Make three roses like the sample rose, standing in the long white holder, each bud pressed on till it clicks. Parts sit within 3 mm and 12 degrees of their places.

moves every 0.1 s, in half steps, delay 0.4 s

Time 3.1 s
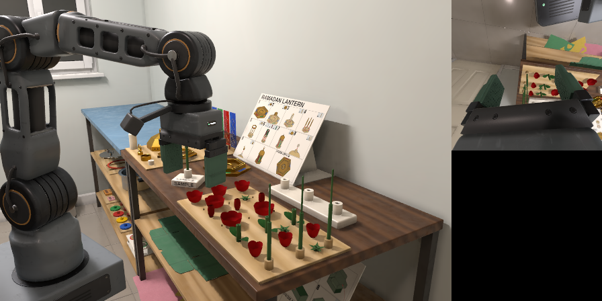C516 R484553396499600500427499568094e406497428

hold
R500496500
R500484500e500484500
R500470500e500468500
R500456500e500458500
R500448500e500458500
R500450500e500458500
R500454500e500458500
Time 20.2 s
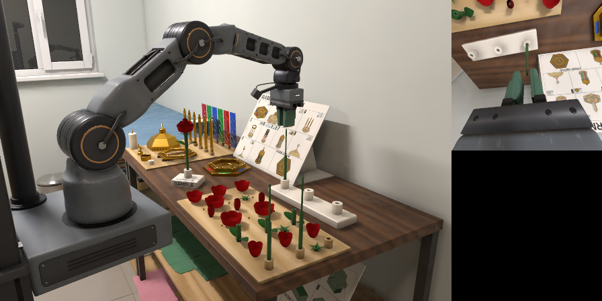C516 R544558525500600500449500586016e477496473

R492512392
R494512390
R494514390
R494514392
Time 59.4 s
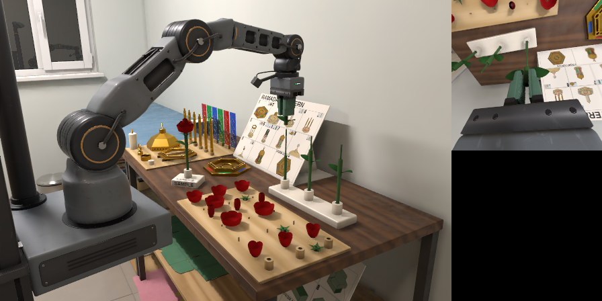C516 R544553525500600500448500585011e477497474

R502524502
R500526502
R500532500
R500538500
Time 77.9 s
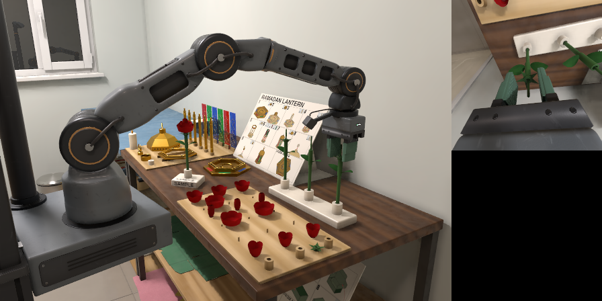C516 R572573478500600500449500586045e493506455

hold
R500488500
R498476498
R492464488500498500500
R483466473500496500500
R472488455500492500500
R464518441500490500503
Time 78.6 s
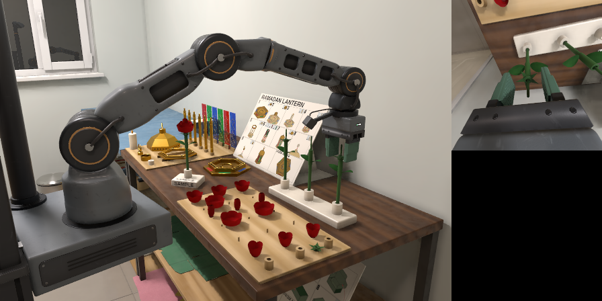C516 R572572478500600500449500586050e492505455

R462548436498488502500
R462566438498486502500
R462576438500486500500
R460578436500486500500
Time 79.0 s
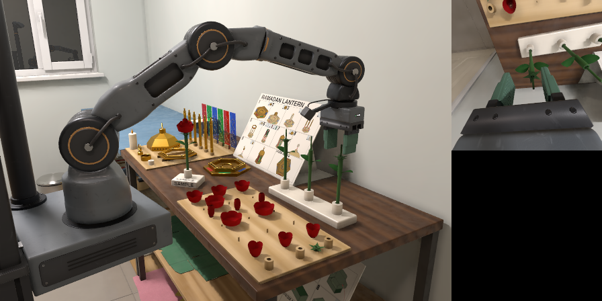C516 R568568471500600501445500584050e487496450

R461578434500486500500
R462578436500486500500
R464570443500488500500
R468564449498490500500
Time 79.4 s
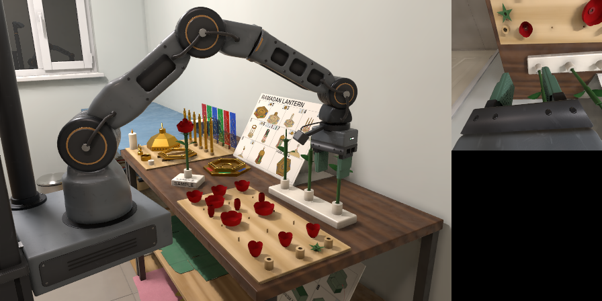C516 R560582458500600500438500578053e485493445

R476556461498492500500
R483552471500494500500
R491542484500496500500
R494532494
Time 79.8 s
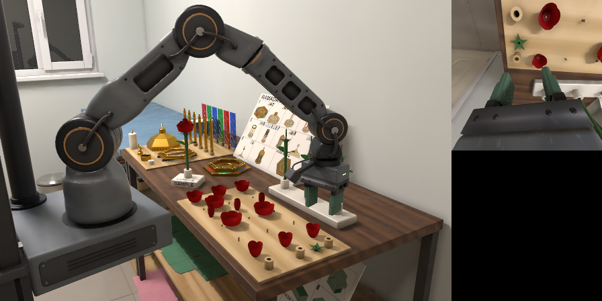C516 R552597445500600501430499572053e487494440

R498516500
R500506500
hold
hold
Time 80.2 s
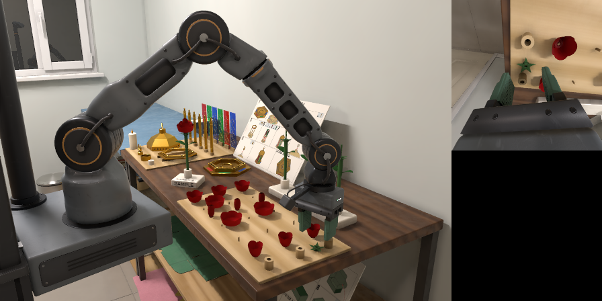C516 R548608440500600500427500569053e490497438

R500512500
R500526500
R500532500
R500528502
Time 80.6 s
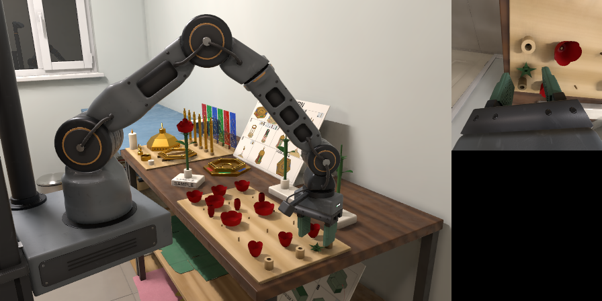C516 R548609440500600500428500569053e490498438

R500518502
hold
hold
R500498498500500500483
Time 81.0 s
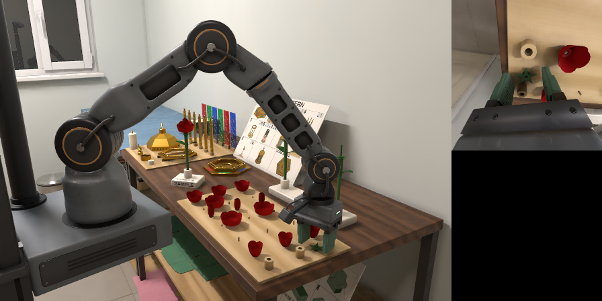C516 R548615440500600500428500569053e492501438

hold
R500500500
hold
hold
hold
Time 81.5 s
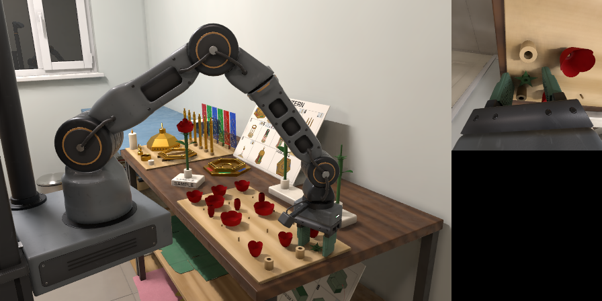C516 R548616440500600500428500569053e493502438

hold
R500500500500500500496
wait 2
R500488500
R500472500
R500448502
R500426506
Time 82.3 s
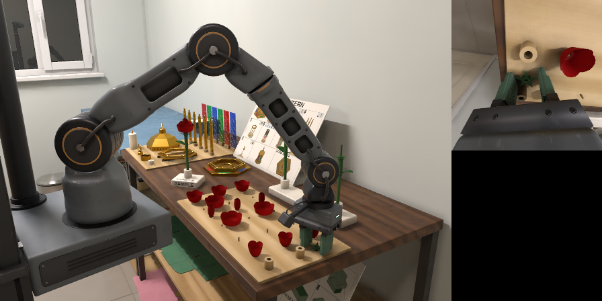C516 R548616440500600500428500569039e493502438

R501408514500498500500
R503400524
R505400534500494500500
R506402540500490500500
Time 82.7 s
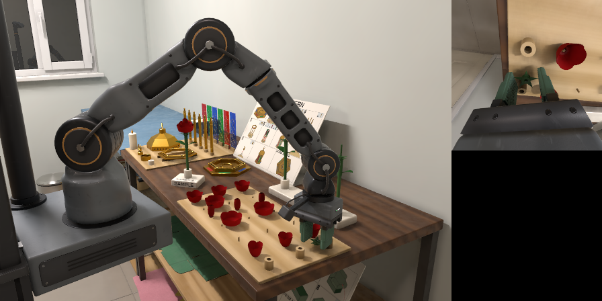C516 R549608440500600500428500569039e488496438

R506404544500490502500
R506406548500492502500
R508414558500492500500
R511422570500490500500
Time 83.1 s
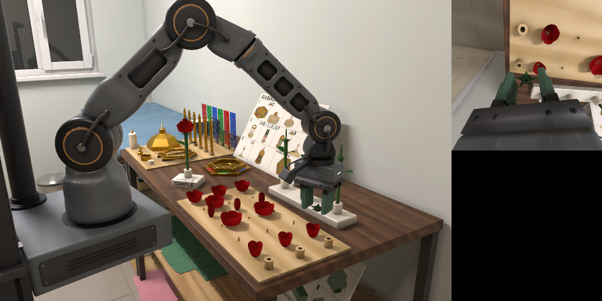C516 R549587446500600500425500566039e479487441

R513438583500490500500
R514456593502490500500
R514474601502490500500
R516488605500492500500
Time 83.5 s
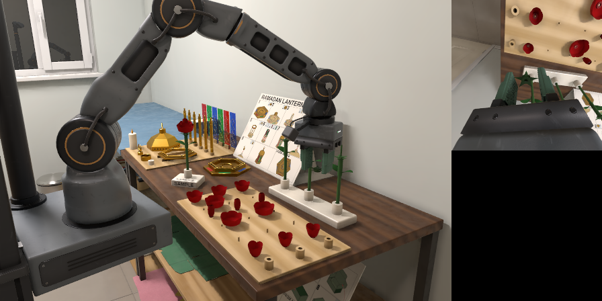C516 R551568457500600500421500561039e474483445

R516496605500492500500
R514500603502492500500
R512500591502492500500
R511502574500494500500
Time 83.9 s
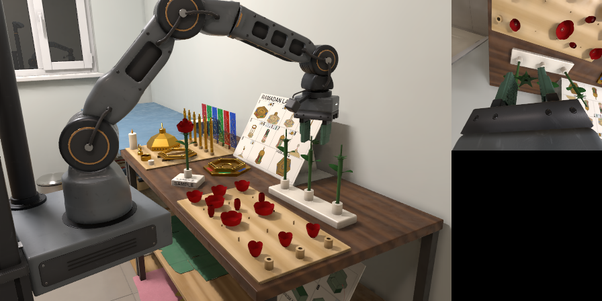C516 R554559477500600500417500555039e477487453

R508506548
R503512526502498500500
hold
hold
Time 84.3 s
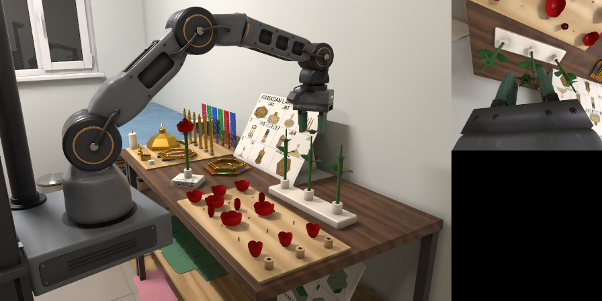C516 R557559497500600500414500551039e482495463

hold
R502510498
R502518498
R502526498
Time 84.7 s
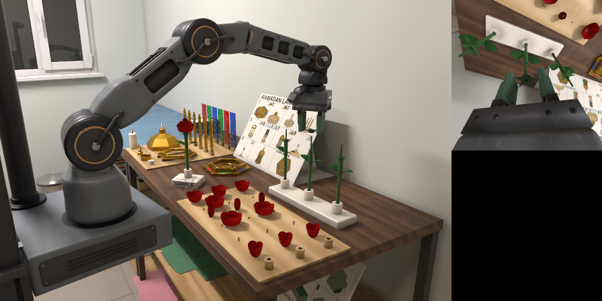C516 R558561502500600500413499550039e483497464

R500528500
R500534500
R500538500
R500536500
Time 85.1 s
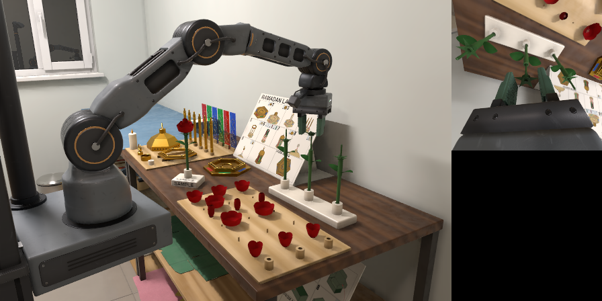C516 R558564502499600500413499550039e484498465

R500528500
R500516500
R500504500500500498500
hold
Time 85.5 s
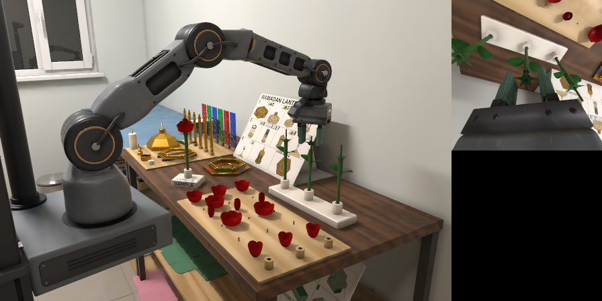C516 R558571502499600500413499550039e485500465

hold
R500500500500500500511
hold
hold
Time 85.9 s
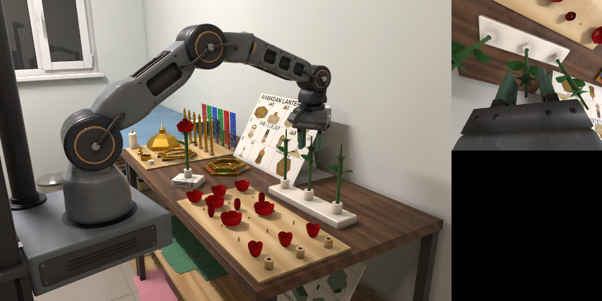C516 R558573502500600500413500550039e485500465

hold
hold
hold
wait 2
R500490498
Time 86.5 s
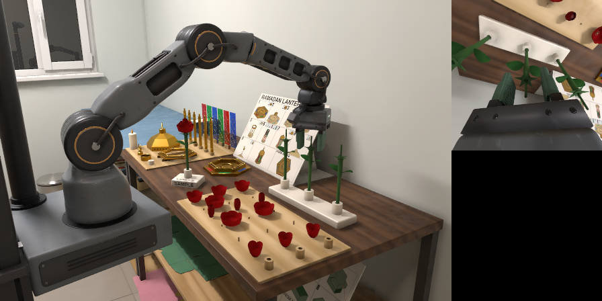C516 R558573502500600500413500550050e485500465

R498480492
R493480472500504500500
R486490453500510500520
R476504445500512500500
R464522449500514500500
R451542466500516502500
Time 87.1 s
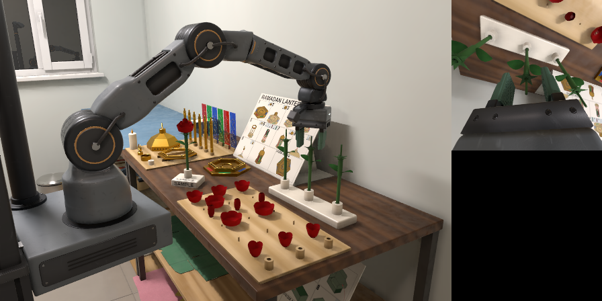C516 R558571501500600500413500550050e484498464

R441556484498520502500
R434568493498520500500
R428572495500520500500
R428572493500520500500
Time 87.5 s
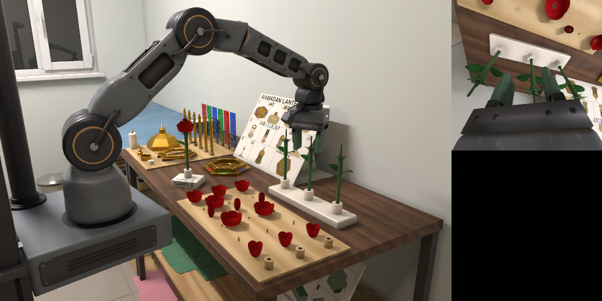C516 R551573490500600501418500558060e479490459

R432568495500518500500
R442558496500516500500
R454546496500514500500
R466542497500510500500
